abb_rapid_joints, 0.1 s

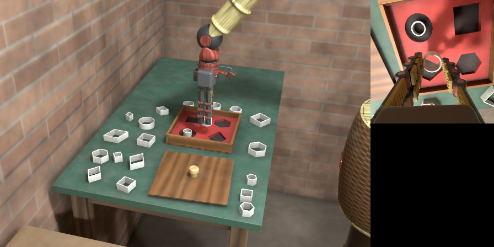R joints 1 32 29 80 0 39 0, 657 -9 892, -2 -1 -100, 0 -100 1, 36. Torso joints 281. Base. Camera 269 1236 1601, 30 -81 -50, -93 -36 2
MoveAbsJ [0.8,32.3,29.5,79.8,-0.5,39.2,-0.3], vmax, fine, tool0;
g_MoveTo 35.6;
Set_torso [280.8];
Set_base [0.0,0.0,0.0];

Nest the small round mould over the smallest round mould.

MoveAbsJ [-0.7,37.6,27.1,73.6,-0.2,41.8,1.0], vmax, fine, tool0;
g_MoveTo 29.8;
